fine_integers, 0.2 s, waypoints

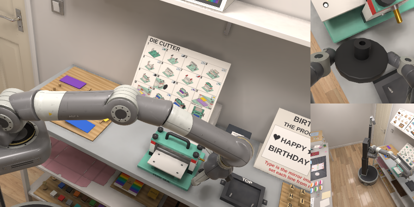R 696 -335 98, 6 38 -92, 98 15 13, 77, tips 0 -53 176, 30 98 175, 0 48 178, -30 102 174. Camera 45 -854 1011, 45 66 -60, 88 -46 15
69562,-33493,9809,-18582,-22301,-5002,7693,0,-5251,17563,3034,9841,17510,0,4771,17774,-3034,10232,17379

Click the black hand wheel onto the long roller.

72444,-32893,10007,-18188,-25558,-3343,6180,0,-3096,17264,3034,9727,17572,0,1617,17121,-3034,10762,17023
